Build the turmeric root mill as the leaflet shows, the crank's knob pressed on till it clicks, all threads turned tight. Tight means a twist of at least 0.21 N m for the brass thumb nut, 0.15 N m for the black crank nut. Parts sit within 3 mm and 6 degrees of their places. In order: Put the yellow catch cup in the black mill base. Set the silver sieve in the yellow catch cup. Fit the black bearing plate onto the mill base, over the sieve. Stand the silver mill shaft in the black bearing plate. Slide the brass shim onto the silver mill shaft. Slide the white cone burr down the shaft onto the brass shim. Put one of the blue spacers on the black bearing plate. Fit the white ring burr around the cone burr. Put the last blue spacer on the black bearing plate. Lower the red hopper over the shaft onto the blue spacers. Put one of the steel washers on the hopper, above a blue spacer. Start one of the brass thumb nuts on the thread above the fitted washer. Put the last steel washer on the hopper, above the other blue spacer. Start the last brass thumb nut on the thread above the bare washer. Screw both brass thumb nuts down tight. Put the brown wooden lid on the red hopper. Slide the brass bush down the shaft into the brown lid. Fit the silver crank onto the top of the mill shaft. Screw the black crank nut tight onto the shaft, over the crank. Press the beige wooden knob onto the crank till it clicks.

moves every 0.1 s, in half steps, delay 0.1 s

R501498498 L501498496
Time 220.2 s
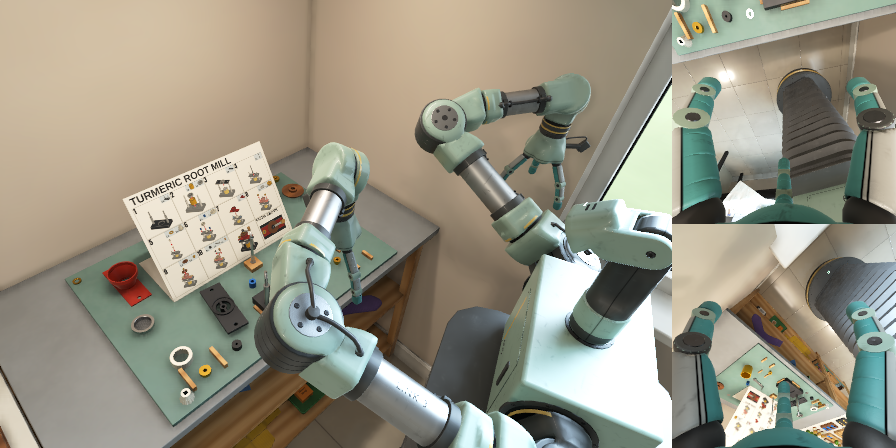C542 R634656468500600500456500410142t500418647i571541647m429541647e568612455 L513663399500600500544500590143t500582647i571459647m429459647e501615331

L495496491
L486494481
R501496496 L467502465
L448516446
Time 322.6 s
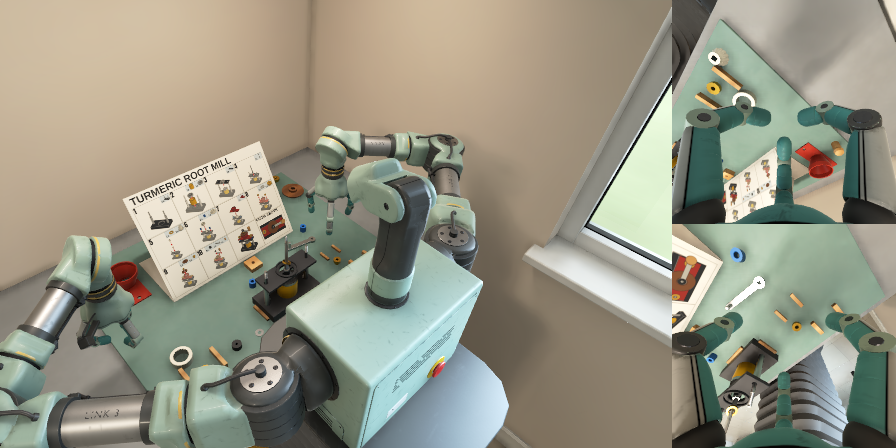C542 R514707490500600500586500449102t500441647i551530647m449530646e585652490 L405707386500600500413500450034t500525632i521488632m478488632e400659317

hold
hold
hold
Lt500503503i503498503m498498503
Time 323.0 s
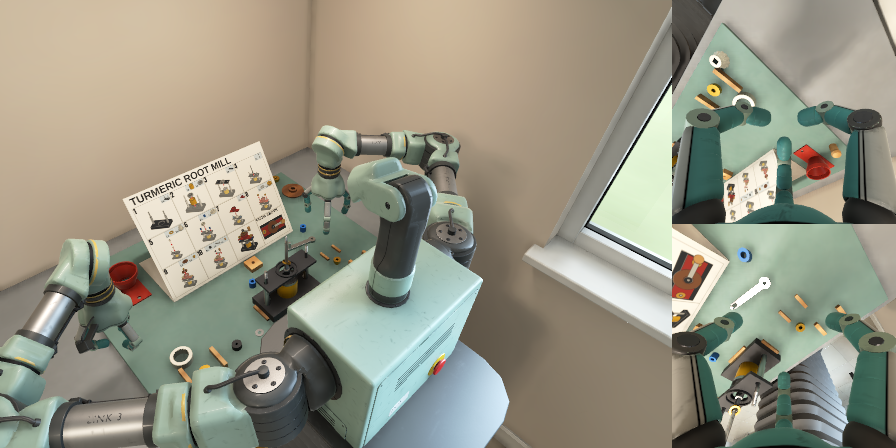C542 R512706490500600500587500450102t500441647i551530647m449530646e583652492 L405707384500600500414500449034t500525632i521488632m478488632e401659315

Lt500516511i514491511m486492511
Lt500532515i532481516m468481516
Lt500546511i542475511m458476511
Lt500539503i531482503m469482503
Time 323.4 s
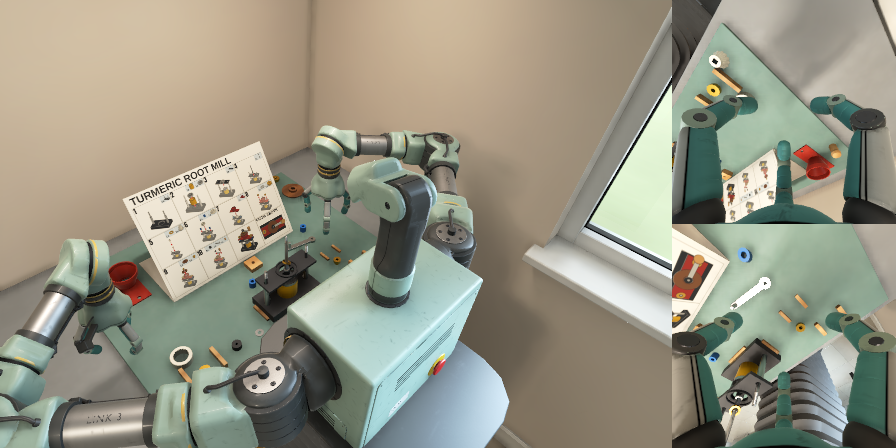C542 R512707490500600500587500450102t500441647i551530647m449530646e583652492 L405707384500600500414500449084t500549647i543475647m456475647e401659315

Lt500524498i520489497m480489497
Lt500510498i509495498
hold
Lt500500499i500500499m500499500
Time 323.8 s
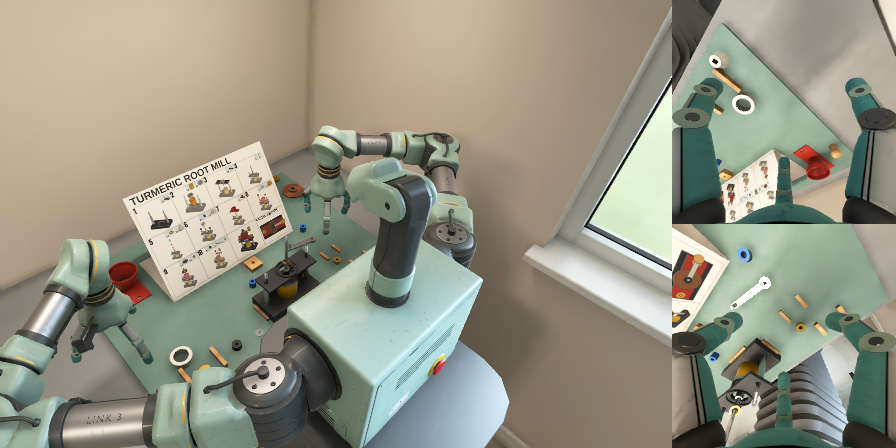C542 R512707490500600500587500450102t500441647i551530647m449530646e583652492 L405707384500600500414500449143t500582647i571459647m429460646e401659315

L509498495t500486500i491505500m509505500
L520496490t500487500i490506500m511506500
L534502486500508500500t500489500i490506500m510506500
L543512484500520500500t500494500i490505500m510506500
L545522483500544500500t500496500i490505500m510506500
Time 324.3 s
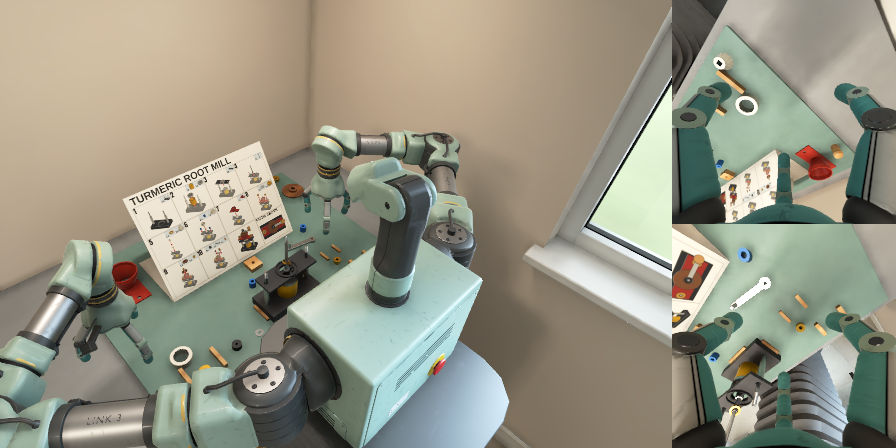C542 R512707490500600500587500450102t500441647i551530647m449530646e583652492 L407707383500600500413500450123t500568647i561465647m440465647e401659314

L543526482500566500500t500496500i490506500m510506500
L543528482500582500500t500495500i491506500m510506500
L548532480500588500500t500493500i490506500m510506500
L556538478500590500500t500492500i490506500m510506500
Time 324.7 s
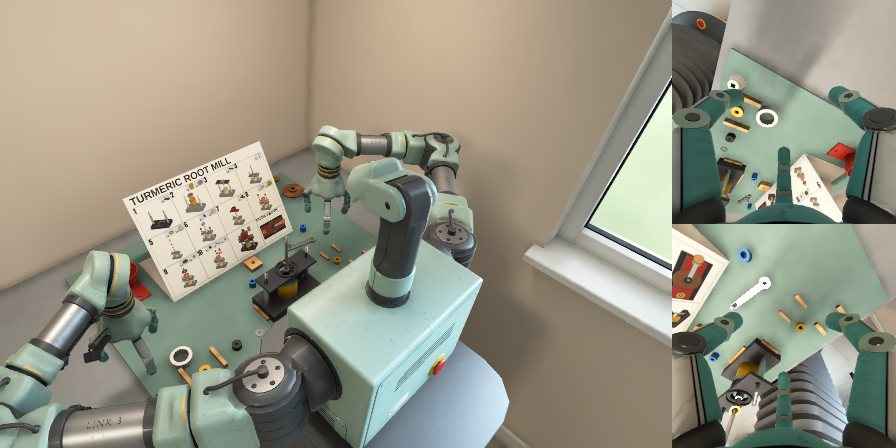C542 R512707490500600500587500450102t500441647i551530647m449530646e583652492 L415711381499600500402499482100t500562647i549472647m452472647e401661312

L562544476500592500500t500491500i490506500m510506500
L566548475500592500500t500491500i490506500m510506500
L568550475499590498500t500491500i489506500m511506500
L564546476499580498500t500490500i489506500m511506500
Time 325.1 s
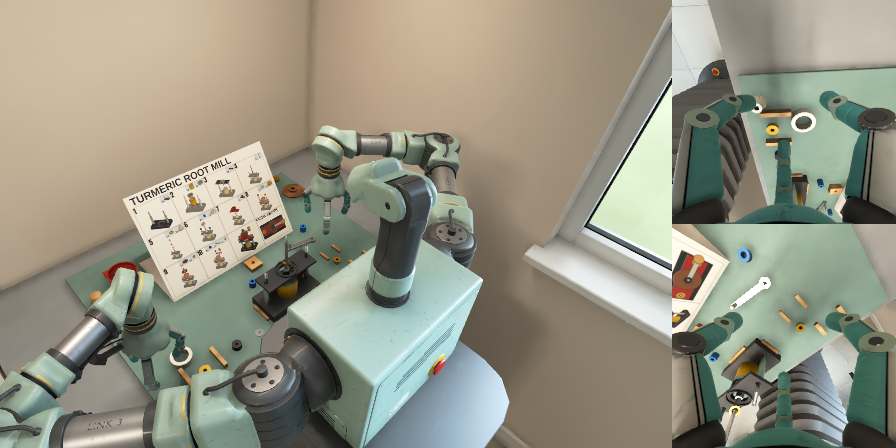C542 R512707490500600500587500450102t500441647i551530647m449530646e583652492 L425719377499600500407499537075t500552647i537479647m464479647e402663311

L554540479499570498500t500488500i489506500m510506500
L541530482500554500500t500488500i495503500m505503500
L530520488500538500500t500487500i496502500m504502500
L519510493502522499500t500498499i497502499m503502499
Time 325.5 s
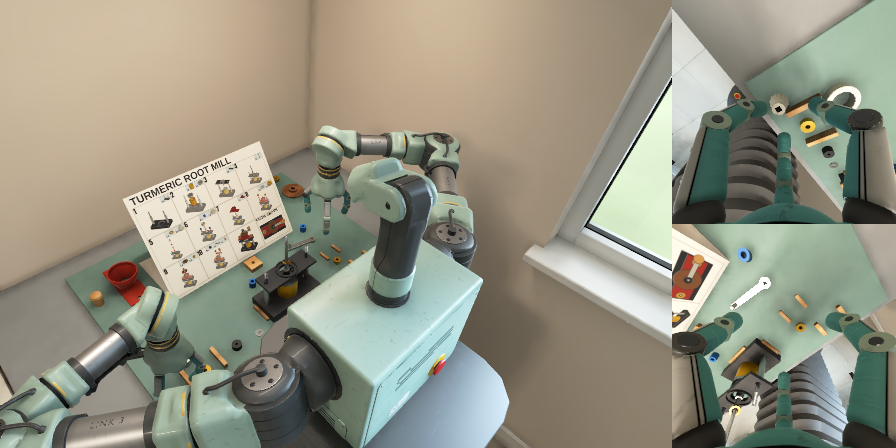C542 R512707490500600500587500450102t500441647i551530647m449530646e583652492 L435727373500600500433500574048t500538647i525485647m475486647e402666312

L509504495t500496498i492505497m507504497
L503500497t500495500i499500500m501500500
Lt500496499i498501499m502501499
Lt500495499i495503498m505503498
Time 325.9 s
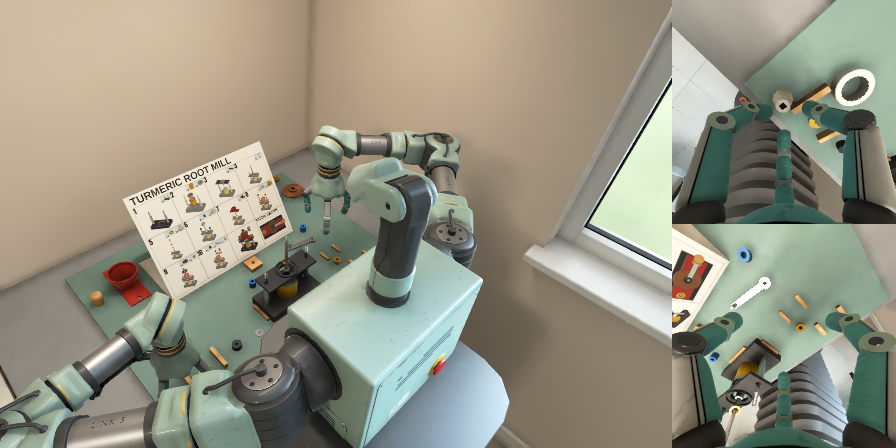C542 R512707490500600500587500450102t500441647i551530647m449530646e582652492 L437728373500600500440500580035t500530646i520488645m480488645e402666311

Lt500498501i502499501m498499501
L501506498t500499500i499500500m501500500
L501518498498500501500t500500501i505497502m495497502
L501532498
